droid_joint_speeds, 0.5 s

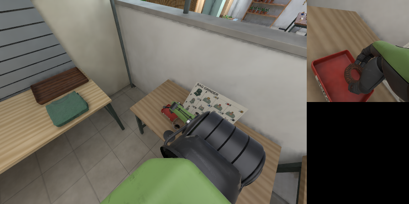R joints -1 33 60 -41 64, 393 -525 66, 0 0 -100, 53 -85 0, 48, tips 15 14 124, 24 77 125, 6 78 125, -10 43 55. Torso joints 887. Base. Head -40 53. Camera 107 -48 893, 46 -38 -80, -64 -77 0

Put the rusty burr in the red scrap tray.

[0.04, -0.03, -0.10, 0.13, -0.11, 0.65, 0.000, 0.000, 0.000, 0.000, 0.000, 0.000, 0.000, 0.000, 0.000, 0.000, 0.000, 0.000, 0.000, 0.000, 0.000, 0.000, 0.00, 0.00]
